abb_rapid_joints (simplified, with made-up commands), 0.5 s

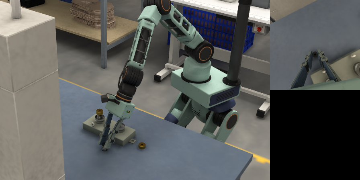R joints 9 41 36 96 -58 31 -126, 661 169 38, 48 6 -88, 12 -99 0, 21. Torso joints 322. Base. Camera 1388 1325 1068, -52 -69 -50, -81 58 3
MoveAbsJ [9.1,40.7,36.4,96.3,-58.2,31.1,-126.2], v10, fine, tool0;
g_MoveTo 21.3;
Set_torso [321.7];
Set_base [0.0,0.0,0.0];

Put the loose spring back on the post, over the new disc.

MoveAbsJ [12.8,36.6,41.3,96.1,-52.7,35.4,-131.6], v100, fine, tool0;
g_MoveTo 15.5;
